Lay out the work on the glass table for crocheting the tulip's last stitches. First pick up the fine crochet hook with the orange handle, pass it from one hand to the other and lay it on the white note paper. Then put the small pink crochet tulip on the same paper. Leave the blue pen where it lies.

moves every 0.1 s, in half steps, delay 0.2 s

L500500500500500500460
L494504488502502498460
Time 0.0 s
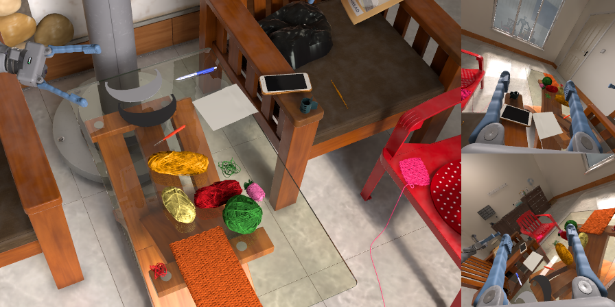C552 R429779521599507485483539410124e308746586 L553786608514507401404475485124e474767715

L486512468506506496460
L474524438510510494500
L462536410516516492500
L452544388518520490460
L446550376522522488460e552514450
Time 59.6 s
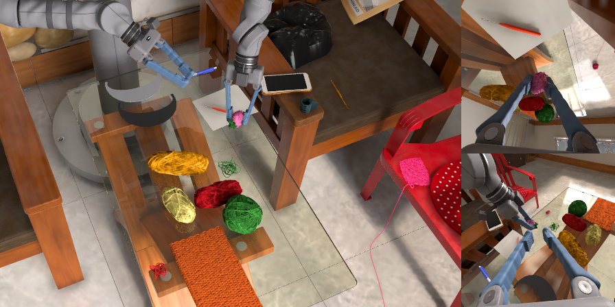C552 R485811550578553466467489406022e351764570 L519845544491591460598500479024e536726627

L488500548
L478500586506500498500
L472500614506500498500
L464498632508500498500
L464500638508500498500
L468514624
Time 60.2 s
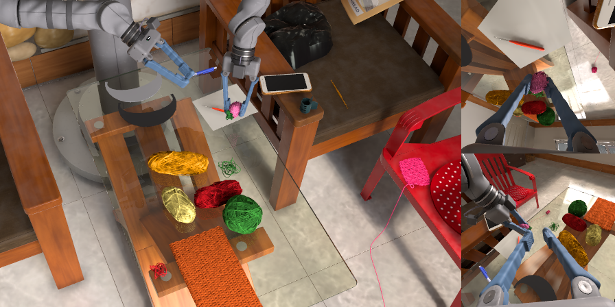C552 R485811550578553466467489406022e351764570 L516845557492592463598500478024e544725638

L474534600506500500500
L482556566
L490568534
L496564514e474536492
L498552506500500500530e476528488
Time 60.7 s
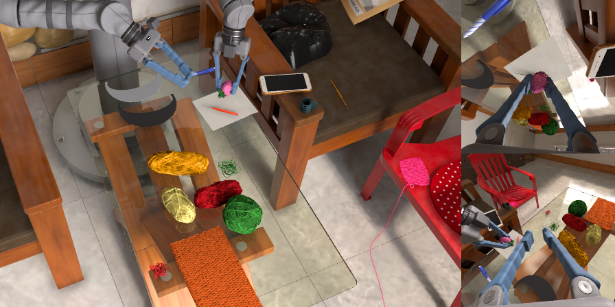C552 R485811550578553466467489406022e351764570 L511851578493594466598500479024e546731650

L500532502
hold
hold
hold
hold
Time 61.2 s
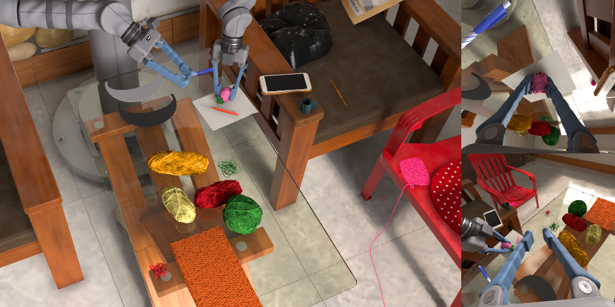C552 R485811550578553466467489406022e351764570 L511859579492594467598500479036e543734648

L500496500
L500478500
L502454502
L504428506
L506408510
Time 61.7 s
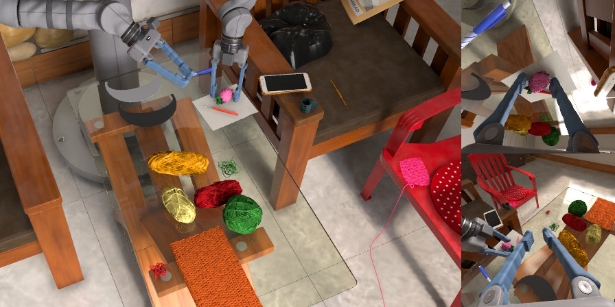C552 R485811550578553466467489406022e351764570 L510857579492594467598500479054e544733649

L516390518
L526378526e556414546
L536372532e556404552
L538374534
L534390530
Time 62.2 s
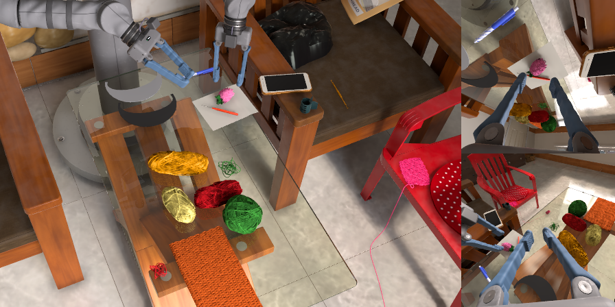C552 R485811550578553466467489406022e351764570 L513838582493594466598500479054e554720657

L526414526
L516446516
hold
hold
hold
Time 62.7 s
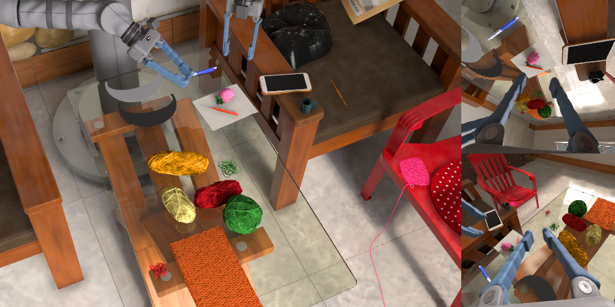C552 R485811550578553466467489406022e351764570 L519820587493594466598500479054e560708665

hold
hold
hold
hold
hold
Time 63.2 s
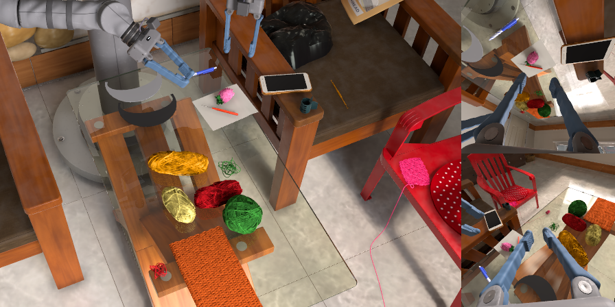C552 R485811550578553466467489406022e351764570 L519819587492594467598500479054e560708665

hold
hold
hold
hold
hold
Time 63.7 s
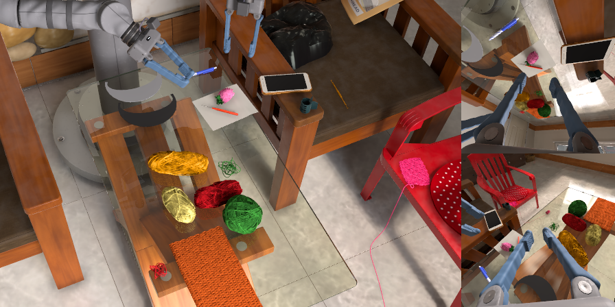C552 R485811550578553466467489406022e351764570 L519819587492594467598500479054e560708665

done
